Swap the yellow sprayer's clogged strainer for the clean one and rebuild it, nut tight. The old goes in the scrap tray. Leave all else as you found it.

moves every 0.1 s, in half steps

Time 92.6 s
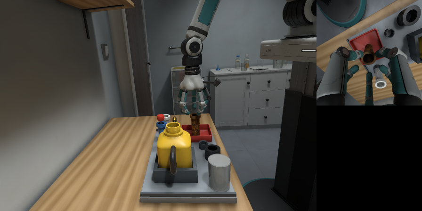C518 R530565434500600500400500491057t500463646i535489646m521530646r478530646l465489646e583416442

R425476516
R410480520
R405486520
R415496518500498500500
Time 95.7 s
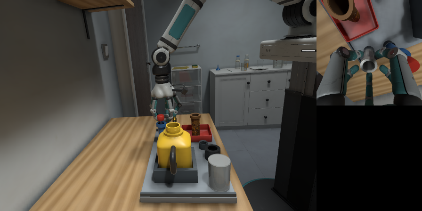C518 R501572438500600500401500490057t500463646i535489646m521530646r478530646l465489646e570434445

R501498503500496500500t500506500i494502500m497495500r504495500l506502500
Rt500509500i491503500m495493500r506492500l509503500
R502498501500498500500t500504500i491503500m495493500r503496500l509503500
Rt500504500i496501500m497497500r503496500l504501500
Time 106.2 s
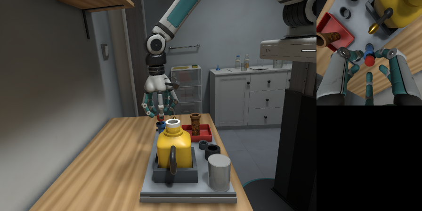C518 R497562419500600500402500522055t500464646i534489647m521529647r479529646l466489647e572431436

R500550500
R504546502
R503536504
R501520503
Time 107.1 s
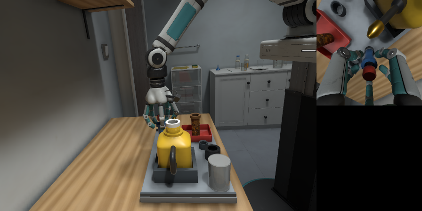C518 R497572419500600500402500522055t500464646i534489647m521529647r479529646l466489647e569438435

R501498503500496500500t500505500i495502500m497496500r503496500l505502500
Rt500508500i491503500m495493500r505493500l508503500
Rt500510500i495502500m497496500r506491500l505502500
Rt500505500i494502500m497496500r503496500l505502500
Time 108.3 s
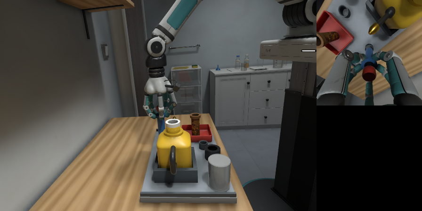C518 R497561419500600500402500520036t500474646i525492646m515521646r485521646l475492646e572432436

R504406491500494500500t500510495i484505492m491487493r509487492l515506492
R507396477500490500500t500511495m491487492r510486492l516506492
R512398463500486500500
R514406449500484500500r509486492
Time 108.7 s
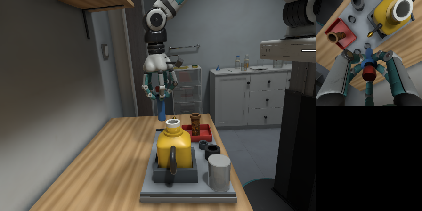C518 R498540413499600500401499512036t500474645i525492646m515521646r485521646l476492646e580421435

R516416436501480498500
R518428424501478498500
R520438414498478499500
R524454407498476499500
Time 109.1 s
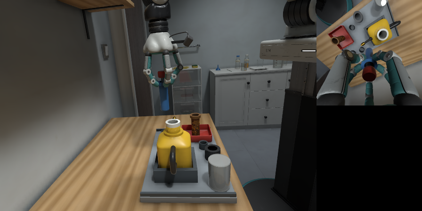C518 R502525395500600500400500496036t500474645i525492646m515521645r485521646l476492646e586416430

R525470405500476500500
R523490418500480500500
R518504437498484499500
R511516465
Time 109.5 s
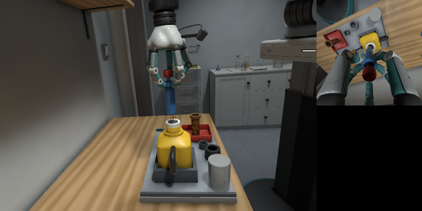C518 R506524379500600500402500482036t500474645i525492646m515521645r485521646l476492646e588417422

R504520487i483506491m491487493
R503514499499500502500
R501506503
hold
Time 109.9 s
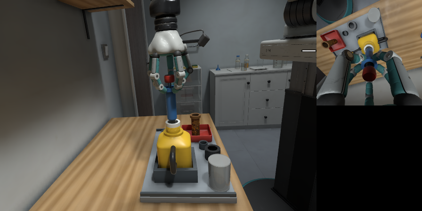C518 R507527378500600500402500482036t500475645i525492646m515521646r485521646l476492646e588419421

hold
hold
hold
R504498502
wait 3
R503498504
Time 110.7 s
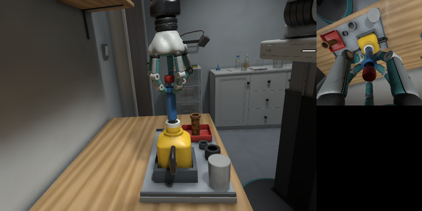C518 R507528378500600500402500482036t500475645i525492646m515521646r485521646l476492646e588419421

R504502504
R504504504
R503506504
R501506503
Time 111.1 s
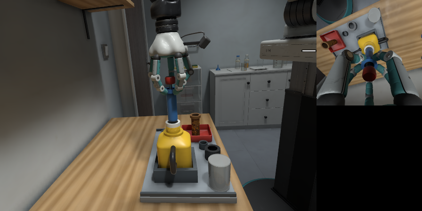C518 R507529378500600500402500482036t500475645i525492646m515521646r485521646l476492646e588419421

R501506503
R501506503
R503506504
R503504504
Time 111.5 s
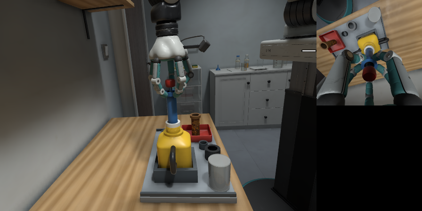C518 R507531378500600500402500482036t500475645i525492646m515521646r485521646l476492646e587420421

R501500503
hold
hold
hold
R503520504
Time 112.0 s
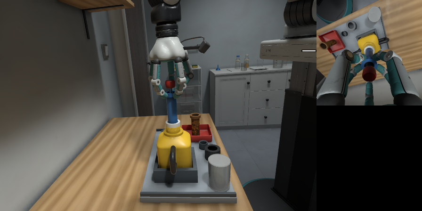C518 R507531378500600500402500482036t500475645i525492646m515521646r485521646l476492646e587420421

R503542504r508485492l515507493
R502558501
R502562501
R503558504
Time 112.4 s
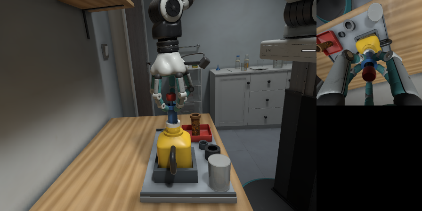C518 R507543378500600500402500482036t500475645i525492646m515521646r484521646l475492646e583425419

R503550504t500507497i489504495m495491496r506490495l510505495
R501536503
R502522501
R501508503
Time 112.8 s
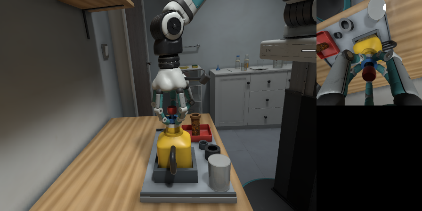C518 R507551378500600500402500482036t500474646i525492646m515521646r484521646l475492646e581429417

Ri488503495
R503498504t500508497i487504494m494490495r507488494l512506494
Rt500509496i485505493m492488494r508487493l514507493
Rt500511495i483505491m491487493r509485492l516507492
hold
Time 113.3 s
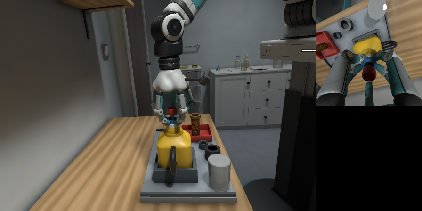C518 R507552378500600500402500482036t500474646i525492646m515521646r484521646l475492646e581429417

hold
R501498503500496500500t500505498i491503497m496493497r505492497l508504497
R501498503500494500500t500499500i500500501m500499500r501500500l501500500
Ri501500500m500501500r500501500l499500500
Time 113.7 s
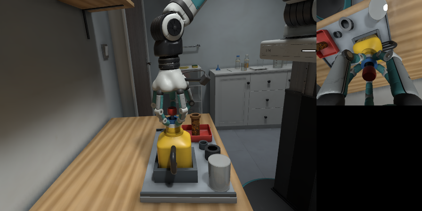C518 R507552378500600500402500479038t500473646i526491647m516522646r484522646l474491647e581429417

Rm500501500r499500500
Rt500500499i500500499m500500499r499500499l499500499
Rt500499500i501500500m501501500r499501500
Rt500495500i505498500m503504500r497504500l495499500
Rt500490501i510497500m506508500r495507500l491497500
Rt500488500i511496500m507509500r493509500l489497500
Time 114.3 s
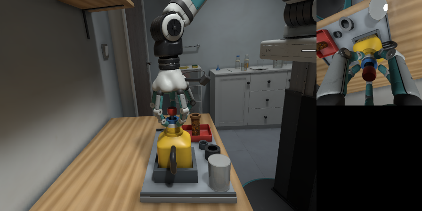C518 R507552378500600500402500479052t500465646i533489646m520528646r480527646l468489646e581429417

R504496502t500491500i509497500m506508500r494508500l491497500
R504482502t500495500
R501466503500498500500
R503456504500488500500
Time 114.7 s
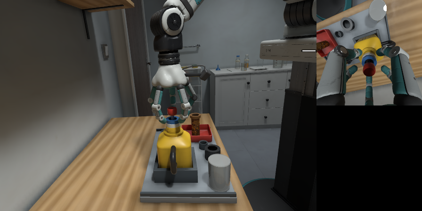C518 R507549378500600500402500479067t500459646i539487646m524534646r475534646l461487646e582428418

R506454505500474500500
R513452506500466500500
R519454507500464500500
R524460510500462500500
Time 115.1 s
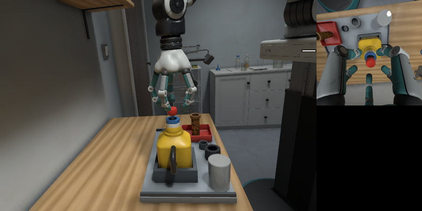C518 R510538379499600500411500455068t500458646i540487646m524534646r475534646l461487646e586422420

R530466512501462498500
R533474514501462498500
R535482515500462500500
R537490516500462500500
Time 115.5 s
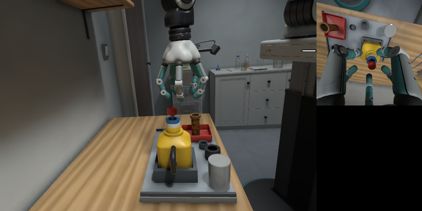C518 R517534382500600500427500431068t500458646i540487646m524534646r475534646l461487646e591415422

R538494514500464500500
R538502514500464500500
R535508515500462500500
R533512514500462500500
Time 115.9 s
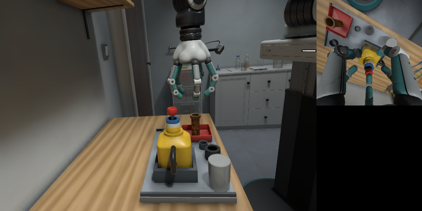C518 R524535385500600500449500414068t500458646i540487646m524534646r475534646l461487646e595411424

R531516513500462500500
R530518512500462500500
R528520512500464500500
R525524512501464498500
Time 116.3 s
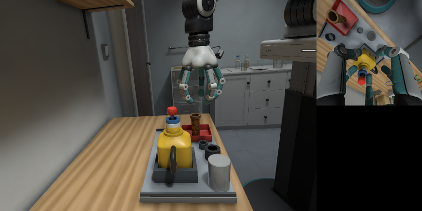C518 R530539387500600500474500403068t500458646i540487646m524534646r475534646l461487646e597409424

R521526511500462500500
R520528510500462500500
R521528508500464500500
R518528509500464500500
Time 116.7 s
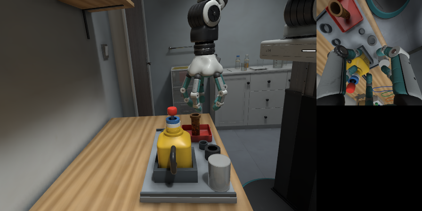C518 R534546388500600500502500400068t500458646i540487646m524534646r475534646l461487646e596410424

R518530509500462500500
R516532508498462499500
R514532507498462499500
R513532506500462500500
